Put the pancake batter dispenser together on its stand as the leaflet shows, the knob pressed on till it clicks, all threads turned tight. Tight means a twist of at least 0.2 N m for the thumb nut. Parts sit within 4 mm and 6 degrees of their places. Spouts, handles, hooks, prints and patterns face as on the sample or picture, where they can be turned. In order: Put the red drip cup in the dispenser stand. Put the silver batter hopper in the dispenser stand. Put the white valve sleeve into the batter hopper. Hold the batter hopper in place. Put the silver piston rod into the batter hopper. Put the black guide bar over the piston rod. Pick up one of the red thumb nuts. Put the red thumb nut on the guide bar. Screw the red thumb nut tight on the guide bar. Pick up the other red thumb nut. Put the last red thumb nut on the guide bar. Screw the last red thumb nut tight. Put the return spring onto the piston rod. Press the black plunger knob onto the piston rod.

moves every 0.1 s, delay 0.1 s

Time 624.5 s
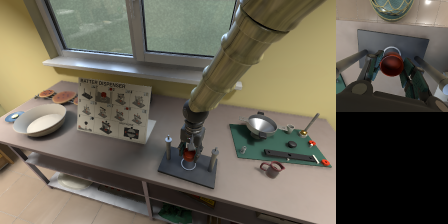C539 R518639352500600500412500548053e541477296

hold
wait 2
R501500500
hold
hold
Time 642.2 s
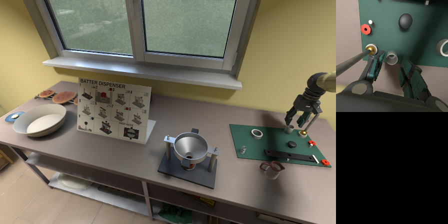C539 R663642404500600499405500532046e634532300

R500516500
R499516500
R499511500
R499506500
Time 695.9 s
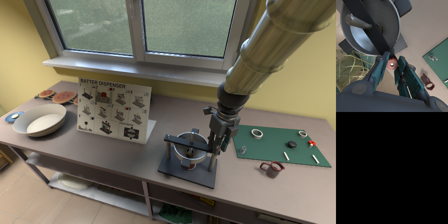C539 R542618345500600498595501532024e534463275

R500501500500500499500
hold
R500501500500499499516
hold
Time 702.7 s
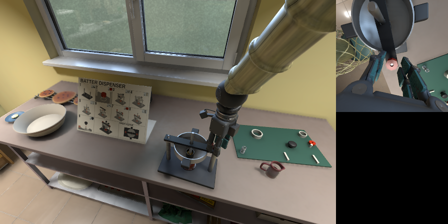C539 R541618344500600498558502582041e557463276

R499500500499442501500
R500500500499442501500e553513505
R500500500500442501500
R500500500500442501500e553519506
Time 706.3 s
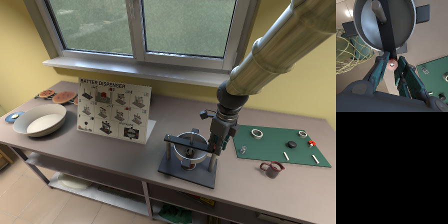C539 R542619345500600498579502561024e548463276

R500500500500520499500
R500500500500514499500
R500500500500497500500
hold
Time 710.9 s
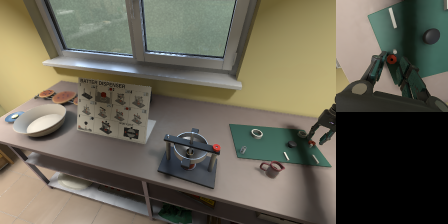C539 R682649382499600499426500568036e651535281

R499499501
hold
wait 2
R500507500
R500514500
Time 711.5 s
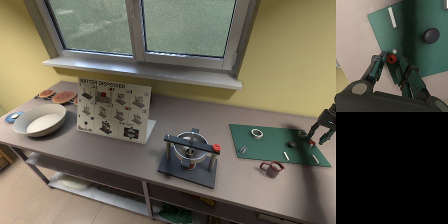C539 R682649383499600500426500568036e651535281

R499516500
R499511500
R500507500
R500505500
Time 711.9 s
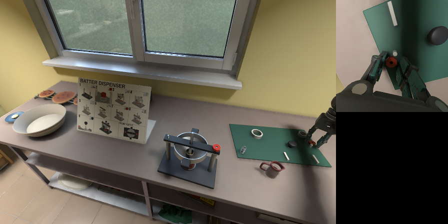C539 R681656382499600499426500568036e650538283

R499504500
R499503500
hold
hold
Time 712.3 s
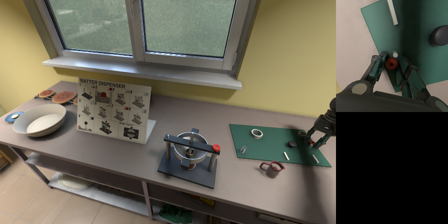C539 R681658382499600499426500568036e650539283

R500499500500500500464
hold
hold
hold
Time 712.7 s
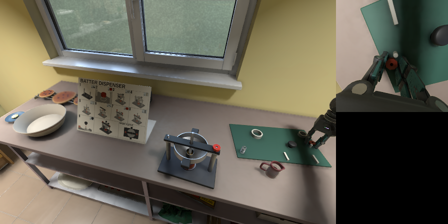C539 R682658382499600499426500568025e651539283

hold
hold
R499489500
R497478499500498499500
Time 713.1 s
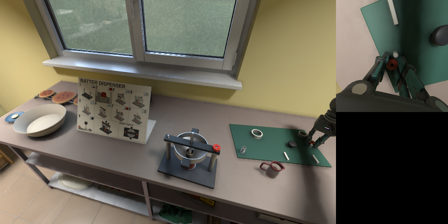C539 R682657382499600499426500568024e650538283

R486471498500490499500e501482489
R473470497500481500500
R460470495500470500500
R450471494499462500500
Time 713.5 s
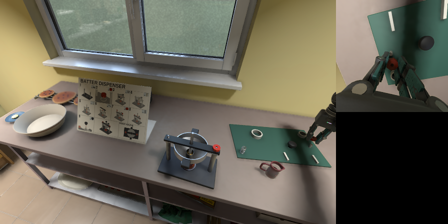C539 R674645382500600500414500551024e650529277

R444473493499458500500e500481484
R443475493499458501500
R444477493500458501500
R444478493500458501500e499488491
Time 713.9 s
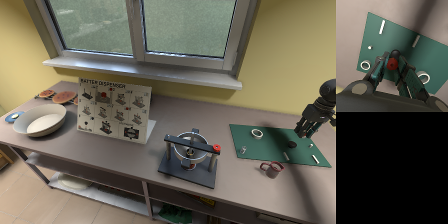C539 R650634379501600500400501490024e650520271

R443479493499457500500e499492494
R443480493499457500500e497493497
R443481493499457501500e496493499
R444481494500458501500e496494501
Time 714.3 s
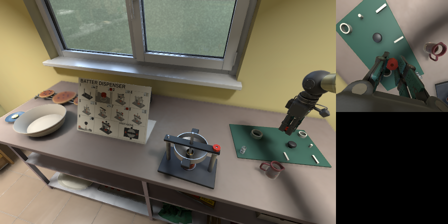C539 R625625376501600500427501432024e648516269

R444481494500458501500e495495503
R444483493499458501500e494496506
R444483493499458500500e493496508
R444483494500458500500e492497510
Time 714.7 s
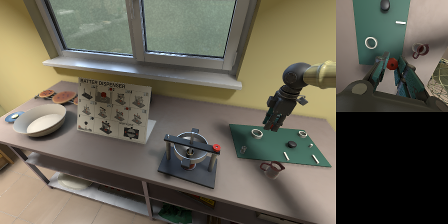C539 R601617373500600500484500401024e645513271

R445484494500458501500e491498512
R444484493499458501500e490498514
R444485493499458501500e488498516
R444486493500458501500e487500518
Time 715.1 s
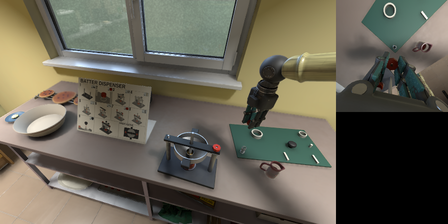C539 R576609370500600500547500412024e640512278

R445486493500458501500e486501520
R445486493500458500500e483501522
R444487493500458500500e481501523
R444488493499458501500e480502524
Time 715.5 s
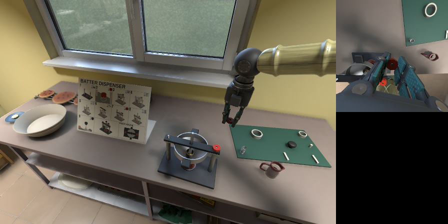C539 R552603367501600500591499458024e633512287

R444488494499458501500e478503526
R445489494500459501500e476504527
R445491494500458501500e475506527
R445491493500458500500e473507527
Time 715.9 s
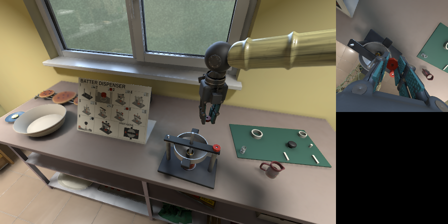C539 R527598364500600499598500521024e622513299

R445494493500458500500e470509529
R446497493500459501500e469510529
R453504494500465501500e472511526
R463509496500472501500e477512521
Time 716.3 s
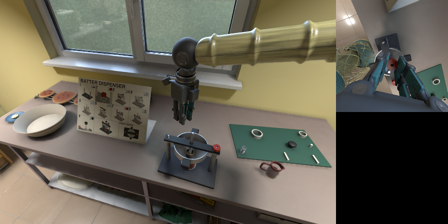C539 R504596361500600499567500574024e609517311

R479514498500484501500e487512514
R494515499500494500500e496509507
R500510499
R500504500
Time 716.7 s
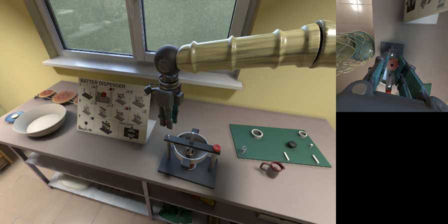C539 R496602360500600499549501587024e605520316

R500501500
hold
hold
hold
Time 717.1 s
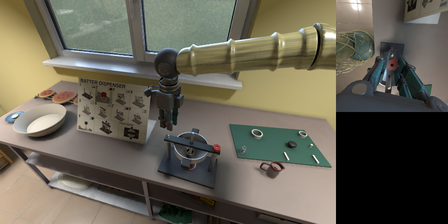C539 R496602360500600499550501587024e605521316

hold
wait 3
R500500499
hold
hold
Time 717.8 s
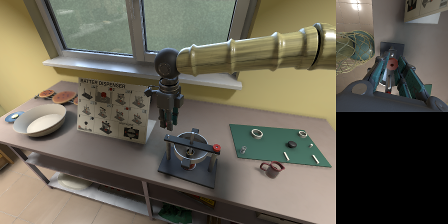C539 R496602360500600499550501587024e605520315

R500500500
hold
R500504500
R500512500500499500500
R500517500
R500518501
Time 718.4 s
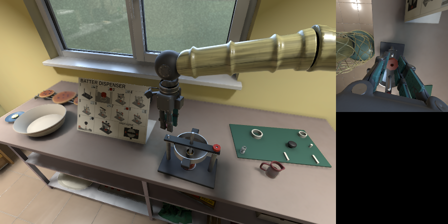C539 R496606360500600499549501587024e605522317

R499518500e501510505
R499518499e501511505
R500517500501500500500e501509504
R500515500
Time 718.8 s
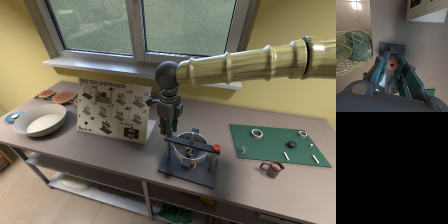C539 R496614360500600499549501587024e605526319

R500511500
R500508500
R500504500
hold
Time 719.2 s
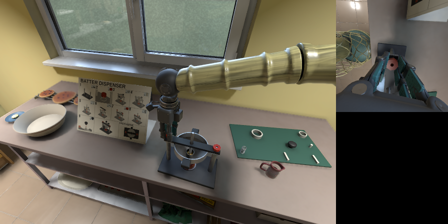C539 R496618360500600500549500587024e604528319

hold
R501502500499509500500
R501502500499521500500
R501502500499534500500e496489497
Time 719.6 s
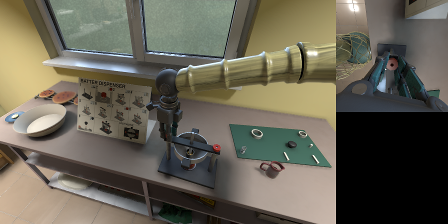C539 R496618360500600500561500579024e604526319

R500502500500545500500
R500502500500551501500e492482495
R500502500500553501500
R500501500500554501500e489479493
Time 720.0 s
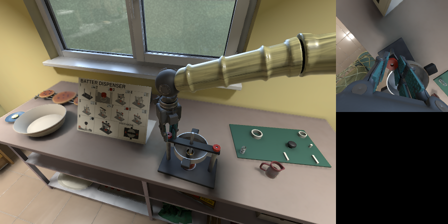C539 R496618360500600500598500518024e599517317

R500501500500555501500
R500501500500555501500e486476491
R501501500500554501500
R501501501500553501500e482475490
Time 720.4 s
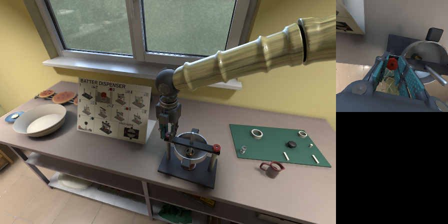C539 R496618360500600500580500440024e593507313

R501501501500555500500
R501501501500556500500e476472488
R501501500500557500500
R501500500500559500500e469471485
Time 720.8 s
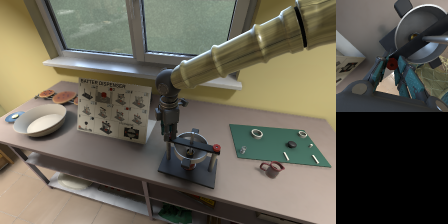C539 R496618360500600500508500400024e582495308

R501500500500560500500
R501500500500559500500
R501500500500559499500e459474483
R501500500500559499500
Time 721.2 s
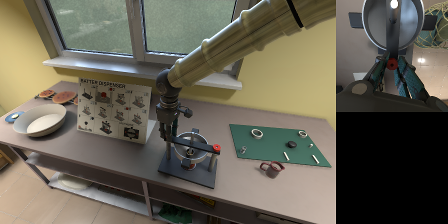C539 R496618360500600500427500432024e566482301

R501500500500559500500
R501500500499559500500
R501500500499559500500
R501500500500558500500e455488483
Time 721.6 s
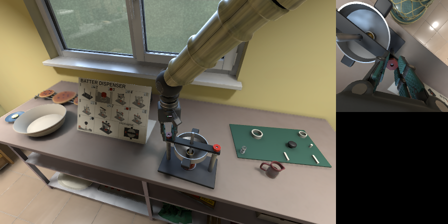C539 R496618360500600500401500515024e546474293

R501500500500553500500e470493488
R501500500500548500500e487497495
R501500500500546500500e498499499
R501500500500545500500e501500500
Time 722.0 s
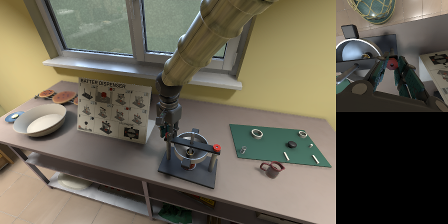C539 R496618360500600500439500579024e538472290

R501500500500545500500e501500500
R501500500500545500500e502500501
R501500500500545500500e501500500
R501500500500545501500e501500500
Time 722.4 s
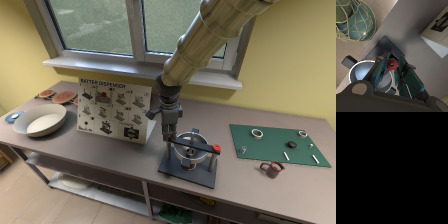C539 R496618360500600500503500600024e538472290

R501500500500546501500e502500500
R501500500500545500500e502500500
R501500500500538500500e502500500
R501500500500530501500e501499500
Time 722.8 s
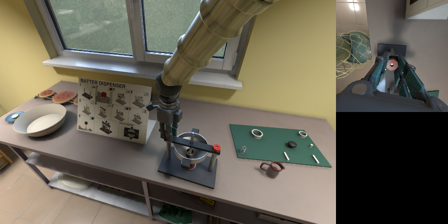C539 R496618360500600500563500578024e538472290

R501499500500518500500
R501499500500507500500
hold
hold
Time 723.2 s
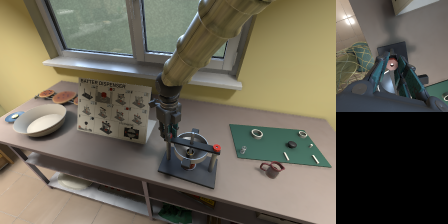C539 R496618360500600500576500566024e536472289

R500500500500500500500
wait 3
R500500500500500500517
hold
hold
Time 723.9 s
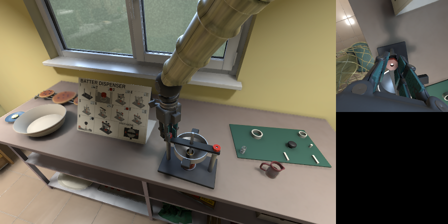C539 R496618360500600500576500565038e536472289

hold
R500500500500497500500
R500499500500482500500
R500499500500465500500e531506512
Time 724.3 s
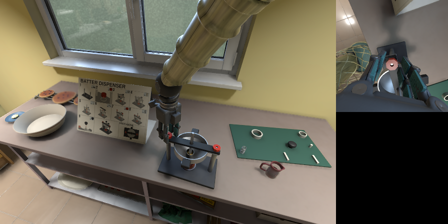C539 R496618360500600500572500569041e538472290

R501500500500452500500
R501501500499445500500e546515518
R499500500500442500500
R499500500500441500500e547521519
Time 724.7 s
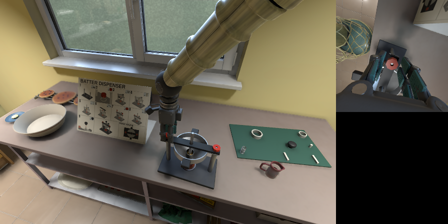C539 R496618360500600500505500600041e557478297

R500500499500442500500
R501500500500442500500e543526519
R500500500500442500500
R499500500500442500500e536530517
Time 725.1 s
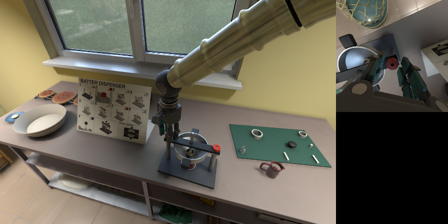C539 R496618360500600500425500566041e576489305

R499500500500443500500e533531516
R500500500500444500500e529530514
R500501500500444500500e525529513
R500501500500444499500e523529512
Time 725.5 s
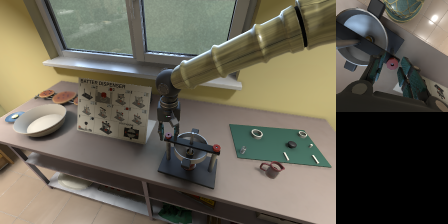C539 R496618360500600500401500484041e589502311

R500500500500446499500
R500500500500447500500e518526509
R499500499500447500500
R500501500500447500500e515525508
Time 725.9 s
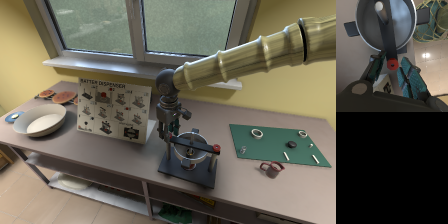C539 R496618360500600500445500416041e597513315

R499500500500447500500e514525508
R499500500500447500500e512523507
R500500500500448500500e510521506
R500501499500451500500e509520505
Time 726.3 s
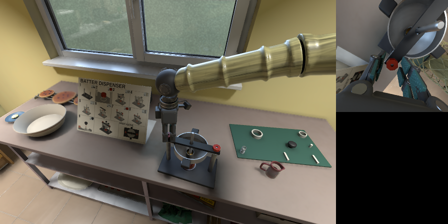C539 R496618360500600500523500403041e603524318

R500500500500459500460
R500500500500477500500e503509503
hold
R499500499500499500500
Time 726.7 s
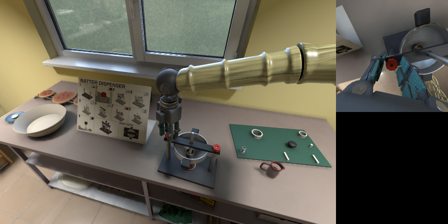C539 R496618360500600500566500425026e605529320

R500500500
hold
R500500500500505500500
R500500500500521500500e497492498
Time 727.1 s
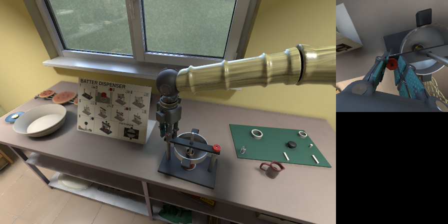C539 R496618360500600500565500424024e605528319

R500500500500537500500e494486496
R500500500500547500500e492482495
R500500500500552500500e490479494
R500500500500553500500e488478494
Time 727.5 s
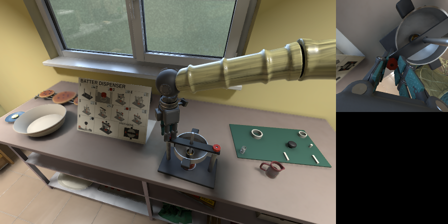C539 R496618360500600500513500401024e601521318

R500500500500553500500
R500500500500553500500e485477493
R500500500500554500500
R500500500500554500500e482475491
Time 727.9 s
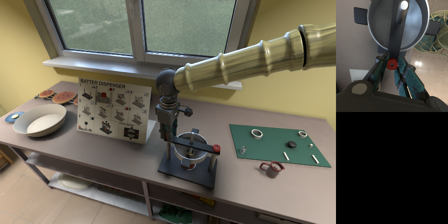C539 R496618360500600500437500423024e595510314

R500500500499555500500
R500500500499556500500e478473490
R500500500500556500500e477474489
R500500500500556500500
